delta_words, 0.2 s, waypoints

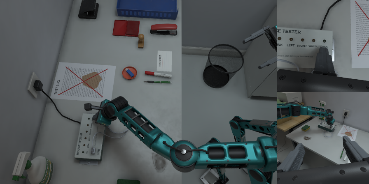R 412 721 514, -87 32 -38, -46 -25 85, 94. L -176 1018 381, -51 85 10, 20 0 98, 0. Camera 1096, 0 89 45, 100 -1 0

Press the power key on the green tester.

R right 0 L down 8 near 1 tipaway 0
